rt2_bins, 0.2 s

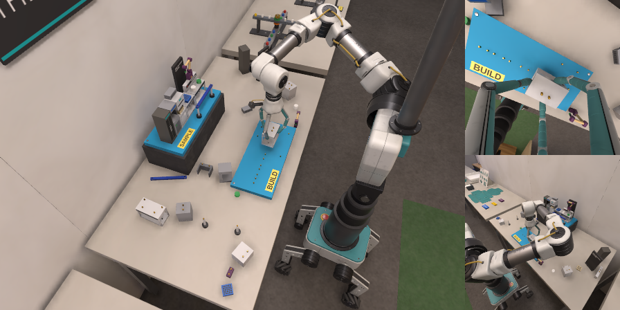R 444 -38 120, 0 -2 -100, 3 -100 2, 56, tips 0 -32 198, 31 18 199, -31 18 199. Base. Camera 180 778 1084, 29 -53 -80, -89 -45 -3

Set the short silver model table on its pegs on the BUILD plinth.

0 127 142 119 129 129 131 195 128 128 128 127 128 127 129 128 127 128 128 128
